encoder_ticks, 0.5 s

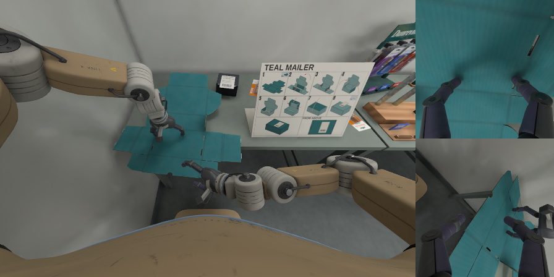R joints 45 23 -95 125 -5 -57 70, 270 62 34, 40 69 -60, 49 40 78, 72, tips 0 -45 146, 0 44 147. L joints 101 13 -123 88 -56 -2 78, 466 170 19, 22 0 -98, -5 100 -1, 95, tips 0 59 146, 0 -53 147. Torso joints 516. Base. Head 0 55. Camera 89 -1 524, 57 0 -82, 0 -100 0
2559,2308,964,3465,1989,1399,2849,72,0,-45,146,0,44,147,3192,2200,649,3050,1410,2027,2937,95,0,59,146,0,-53,147,516,0,0,2048,2047,2674

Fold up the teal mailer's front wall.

2528,2231,917,3372,2228,1370,2672,72,0,-45,146,0,44,147,3175,2198,641,3038,1423,2020,2929,117,0,64,145,0,-68,145,518,0,0,2048,2048,2674
